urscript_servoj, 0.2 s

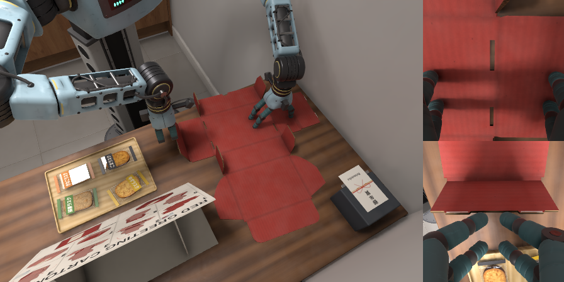R joints 97 50 -116 124 81 -70 105, 370 -166 82, 0 0 -100, 86 -51 0, 11, tips 18 -13 130, 19 14 130, -19 13 131, -19 -14 131. L joints 79 22 -104 63 89 -69 -79, 557 143 14, 1 0 -100, 51 86 0, 112, tips 19 66 131, 19 -67 131, -19 -67 131, -19 67 131. Torso joints 692. Base. Camera 731 -418 774, -30 40 -87, 77 64 3
servoj([1.6854, 0.8792, -2.0315, 2.1581, 1.4216, -1.2204, 1.8283]) # right
rq_move(229) # right
set_thumb([0.018, -0.013, 0.130]) # right
set_index([0.019, 0.014, 0.130]) # right
set_middle([-0.019, 0.013, 0.131]) # right
set_ring([-0.019, -0.014, 0.131]) # right
servoj([1.3727, 0.3845, -1.8104, 1.0923, 1.5476, -1.2031, -1.3730]) # left
rq_move(0) # left
set_thumb([0.019, 0.066, 0.131]) # left
set_index([0.019, -0.067, 0.131]) # left
set_middle([-0.019, -0.067, 0.131]) # left
set_ring([-0.019, 0.067, 0.131]) # left
set_torso([0.692])
set_base([0.000, 0.000, 0.0000])

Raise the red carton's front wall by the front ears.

servoj([1.6661, 0.9264, -2.0624, 2.1767, 1.3778, -1.2015, 1.8109]) # right
rq_move(225) # right
set_thumb([0.018, -0.014, 0.131]) # right
set_index([0.019, 0.015, 0.131]) # right
set_middle([-0.019, 0.014, 0.132]) # right
servoj([1.3541, 0.3686, -1.8125, 1.0575, 1.5508, -1.1933, -1.3906]) # left
rq_move(22) # left
set_thumb([0.019, 0.061, 0.133]) # left
set_index([0.019, -0.064, 0.132]) # left
set_middle([-0.019, -0.066, 0.131]) # left
set_ring([-0.019, 0.061, 0.134]) # left
set_torso([0.691])
set_base([0.000, 0.000, -0.0003])
